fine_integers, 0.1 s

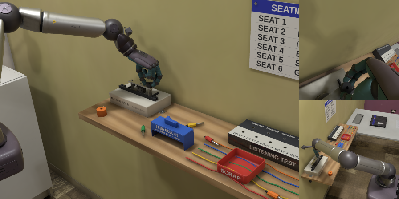R 667 -21 98, 0 0 -100, 64 -77 0, 18, tips 16 29 124, 24 61 125, 6 63 125, -9 40 62, -21 39 56. Base. Camera -115 -1101 701, 52 72 -45, 79 -61 -8
66740,-2070,9788,29529,10653,-24,1789,1600,2922,12401,2403,6134,12511,598,6288,12538,-949,4002,6192,-2059,3900,5608,0,0,0

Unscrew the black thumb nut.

66749,-2129,9713,27624,14897,-39,334,1649,4707,11849,2269,5249,12222,598,5302,12145,-949,4002,5892,-2014,3973,5466,5,6,-1
